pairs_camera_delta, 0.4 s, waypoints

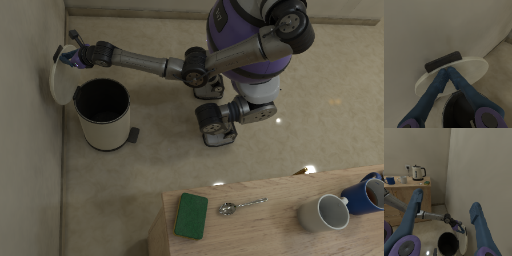R -156 -709 736, -11 91 -40, -99 -11 2, 100. L -483 -266 1055, -87 -6 49, 33 -81 48, 0. Camera 1492, 20 -44 -87

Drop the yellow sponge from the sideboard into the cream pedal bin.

R: position x=+0 y=+0 z=+0 | L: position x=+47 y=+14 z=-40 rotation rx=+0.9 ry=-2.7 rz=-4.4
